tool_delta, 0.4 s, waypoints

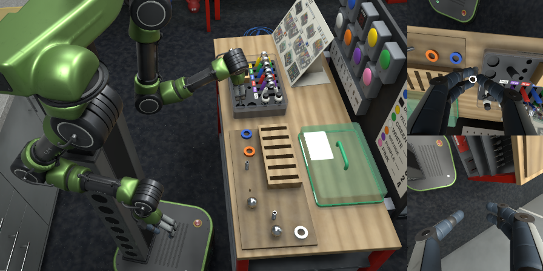R -196 1119 502, 34 94 -9, 90 -35 -24, 40, tips 0 -29 145, 12 28 146, -12 28 146. L 87 1055 1053, 11 99 -5, -4 6 100, 2, tips 0 10 145, 12 -11 147, -12 -7 147. Base. Camera 2077, -4 78 63, 100 6 0

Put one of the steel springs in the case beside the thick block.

R500500500500500500501t500500500i500500500m500500500 L507654533501507464498t500492496i500510496m500506498 B500500500
